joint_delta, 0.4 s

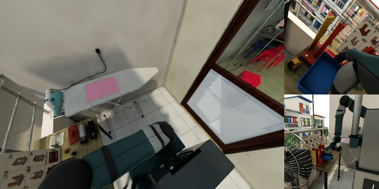R joints -92 50 128 -35 5, 26 447 72, -5 0 -100, 3 100 -1, 96, tips 15 -17 120, 21 114 120, 4 114 121. Torso joints 753. Base. Head -30 53. Camera 4 136 905, 52 -30 -80, -49 -87 0

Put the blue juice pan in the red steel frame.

R503511445544498500t500513504i500492503m500496501 B500500500
